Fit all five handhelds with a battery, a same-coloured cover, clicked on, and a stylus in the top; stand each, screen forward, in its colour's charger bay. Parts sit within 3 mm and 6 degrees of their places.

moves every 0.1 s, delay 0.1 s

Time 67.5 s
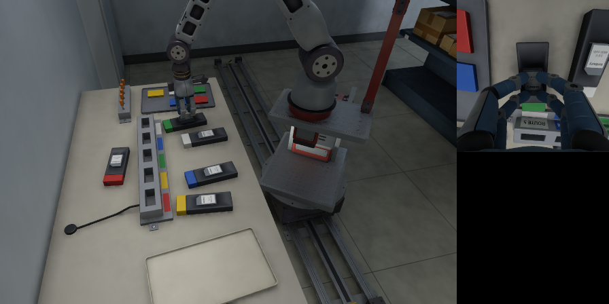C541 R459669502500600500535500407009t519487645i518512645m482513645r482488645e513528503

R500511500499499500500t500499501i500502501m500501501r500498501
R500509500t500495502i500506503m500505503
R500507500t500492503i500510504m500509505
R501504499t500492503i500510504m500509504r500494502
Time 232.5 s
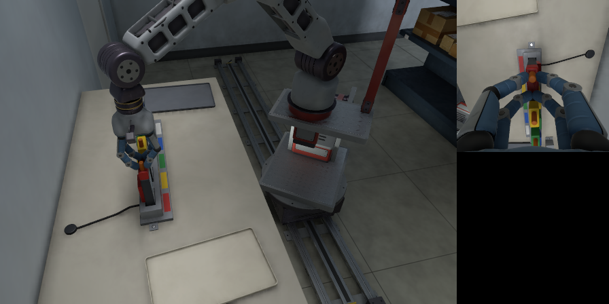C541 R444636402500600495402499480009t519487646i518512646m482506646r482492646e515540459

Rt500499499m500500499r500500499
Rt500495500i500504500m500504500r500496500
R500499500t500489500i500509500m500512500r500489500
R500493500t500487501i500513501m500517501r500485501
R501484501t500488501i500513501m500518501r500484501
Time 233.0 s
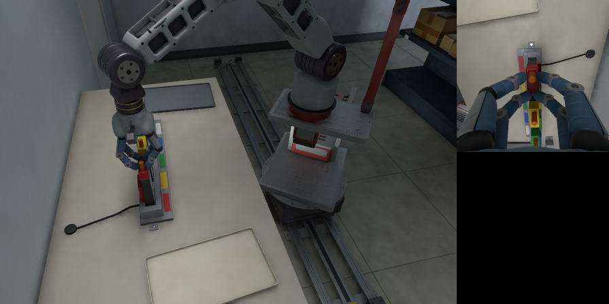C541 R444636402500600495402499480018t519482646i518516646m482510646r482488646e515540459

R505470504501500500500t500489501i500512501m500516501r500485501
R512461509t500489500i500512500m500514500r500487500
R523462517502500500500t500489500i500511500m500512500r500488500
R532469524503500499500t500494500i500507500
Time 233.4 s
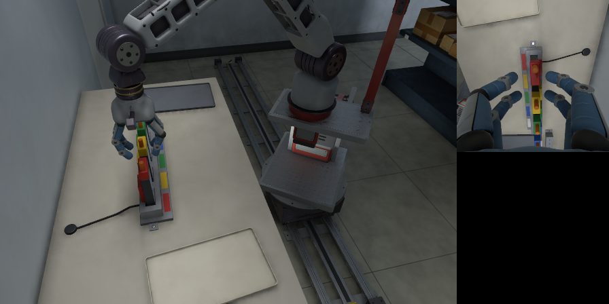C541 R446625404499600496402499480048t519466647i518531647m482530647r482470647e519535462

R530478523503500499500t500498500
R522486517t500501500
R513493510
R508495506
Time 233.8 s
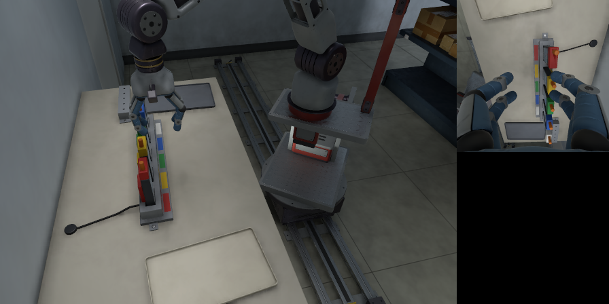C541 R457615413500600499402500480061t519461646i518537647m482538647r482463647e530525469

hold
hold
hold
hold
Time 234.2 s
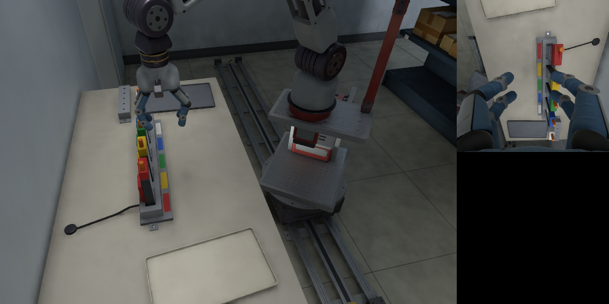C541 R459613414500600499402500480060t519461647i518537647m482538647r482462647e531524471

R500500500
hold
hold
hold
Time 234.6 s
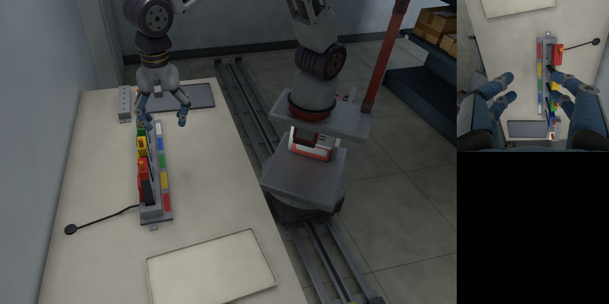C541 R459613414500600499402500480060t519461647i518537647m482538647r482462647e531524471

hold
hold
hold
hold
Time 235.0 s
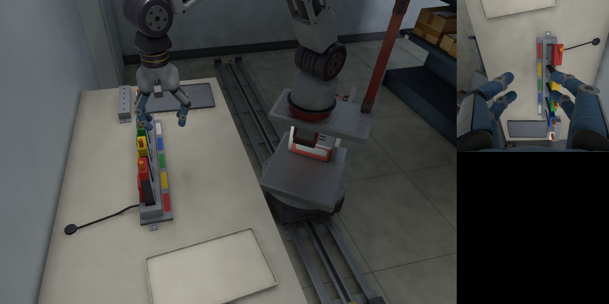C541 R459613414500600499402500480060t519461647i518537647m482538647r482462647e531524471

done
